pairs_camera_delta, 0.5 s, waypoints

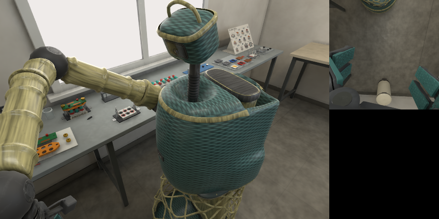R -251 330 430, 3 82 58, 44 51 -74, 112. Base. Camera 1637, -3 -82 -58

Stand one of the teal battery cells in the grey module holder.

position x=-3 y=-1 z=+1 rotation rx=-0.1 ry=+0.1 rz=+0.0 | base forward=+0 left=+0 turn_left=-7.6
